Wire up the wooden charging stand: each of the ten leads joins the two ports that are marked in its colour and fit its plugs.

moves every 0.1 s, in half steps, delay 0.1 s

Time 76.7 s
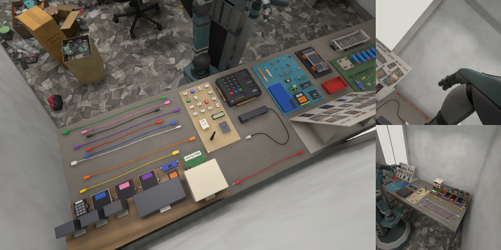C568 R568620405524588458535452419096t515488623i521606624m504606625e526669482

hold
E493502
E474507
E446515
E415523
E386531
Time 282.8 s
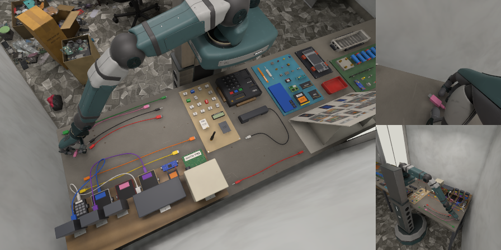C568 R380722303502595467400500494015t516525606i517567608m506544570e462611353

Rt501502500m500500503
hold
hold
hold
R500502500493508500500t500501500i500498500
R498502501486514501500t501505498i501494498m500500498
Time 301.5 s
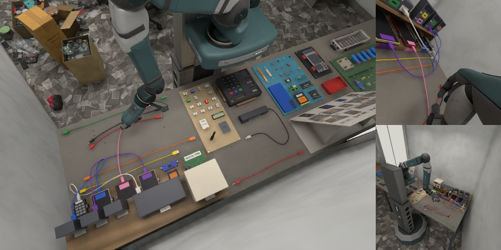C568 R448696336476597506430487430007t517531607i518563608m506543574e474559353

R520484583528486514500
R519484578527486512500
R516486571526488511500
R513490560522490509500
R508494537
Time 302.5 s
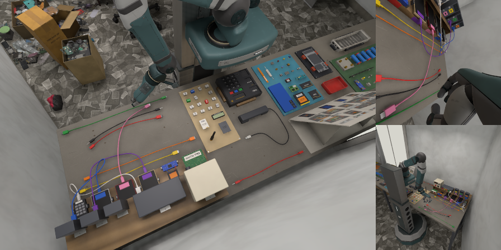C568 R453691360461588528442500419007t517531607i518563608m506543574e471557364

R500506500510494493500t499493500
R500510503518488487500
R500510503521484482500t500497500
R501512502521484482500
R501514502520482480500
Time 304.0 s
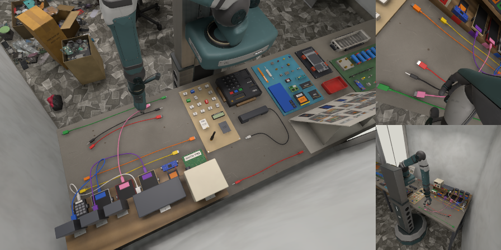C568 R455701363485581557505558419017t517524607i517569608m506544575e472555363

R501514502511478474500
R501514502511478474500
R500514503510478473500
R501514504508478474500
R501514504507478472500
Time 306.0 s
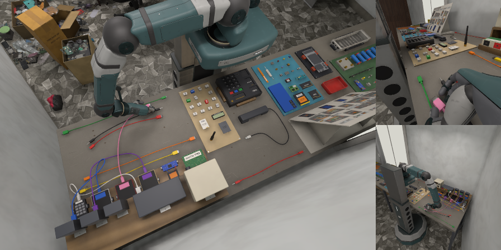C568 R457721367519574565592511462017t517524607i517569608m506544575e460604358

hold
R500502500500500500500
hold
hold
Rm501500499
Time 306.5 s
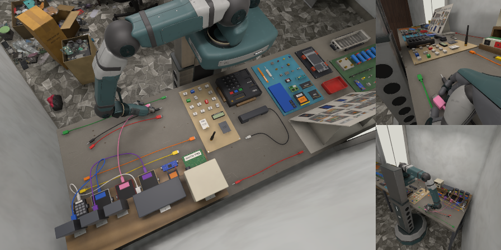C568 R457721367519574565592510462017t517524607i517569608m506544575e460605358

R502500499t501505500i501495500
R505500496
R506502495500498500500i501495500
R506502495i500495500m500500501
R508502497499496498500t500502500i500495500
R506502498498496497500i501495500
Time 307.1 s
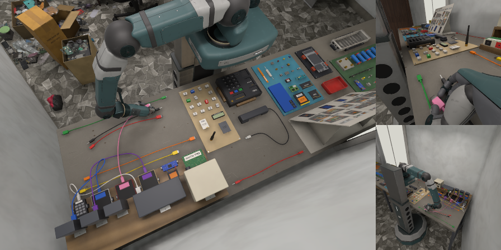C568 R458721366518574565592510463009t518529607i518563608m507543574e460604357

R506504498499496496500t499499499i500499499
Rt500502498i501497498m500500499
R503502498500498497500t500505498i501495498m500500497
R503502498500498497500t500507498i501494498
R503502498498496497500m500500497
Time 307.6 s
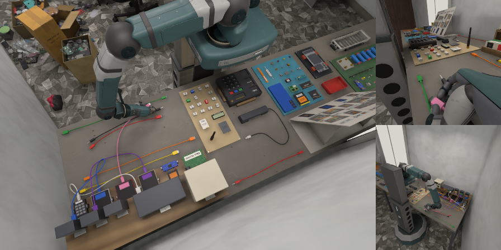C568 R459722366519574565594506465005t518531606i519559607m507543572e460606357

R504502495487488500500t500505498i500495498m500500497
R505502494478480501500m500500497
R505500494473476500500t499505498i501494498m500500497
R504500495473476500500t499505498m500500497
R502502496482484499500
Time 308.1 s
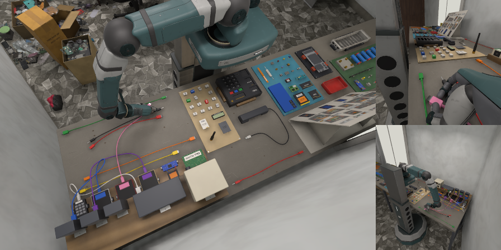C568 R459722365510584553598501479004t519532606i518559608m507543568e461599355

Ri501493497m500500497
R502502499
hold
Rt499508496i502491496m500501499
Rt500515492i503485491
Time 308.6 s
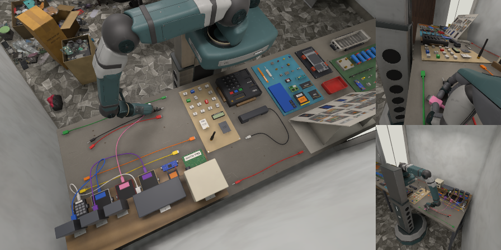C568 R459722364508587549599500484004t519532607i518559608m507543565e461598355

R502498499t501522486i505479485
R503474490504502505500m500501499
R503450480506504511500t502522487i504479486
R503448470509508518500t501518489i503483489m500501498
R502460463512512526500t501514492i503486492m500501498
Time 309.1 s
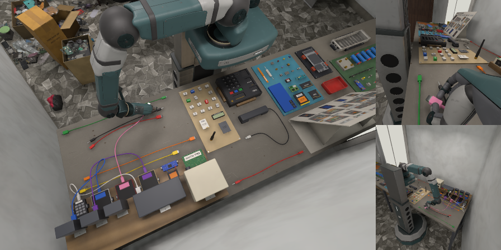C568 R460714360502585553598509481004t519532608i518558608m507545563e463588352

R500470457512516529500t500513492i502488493
R499476456510518530500t500512493i502489494
R499480458509520528500
R500480460506522528500m500499501
R500480460504522529500
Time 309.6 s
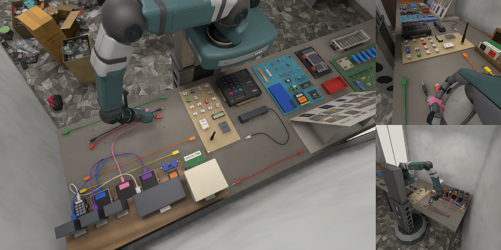C568 R459707349489578561587537467004t518533607i520558609m507546562e470577345

R499478458503524528500
R497480460502526526500
R496482461499526526500
R494482462498526524500
R494480462496528525500
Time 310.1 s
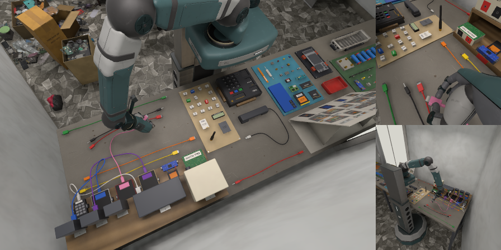C568 R459701337486574566565557450004t518533607i521559609m507545563e477569341

R494482462495528524500
R491484462496528521500
R490486463494530519500t502511494i500488492
R490486463492530519500
R490486463492530519500
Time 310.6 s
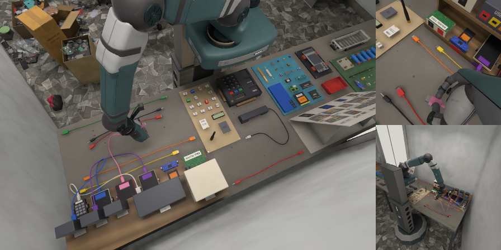C568 R457697326489575565536564432004t519533607i518559609m507545563e481563340

R488488464490532517500
R486488465489532516500
R485488464488530517500
R485490464486530515500
R485490464487532512500
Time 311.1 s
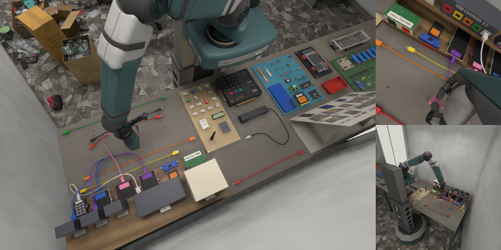C568 R453694316496580559504560420004t520532607i518559609m507545563e484559339

R484490465487532512500
R484490465486532511500
R484492465484532512500
R484492465483530510500
R484492465482530509500
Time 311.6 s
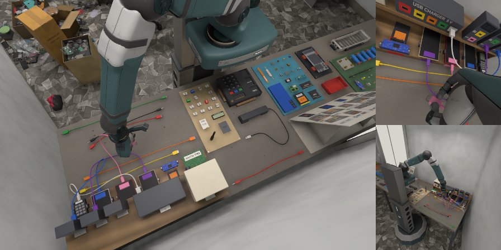C568 R449692306504588547473547416004t520532607i518558609m507545563e486558339

R484492465482530509500
R484492465482530506500
R484490465482530506500
R484490465479530506500
R484492465478530507500
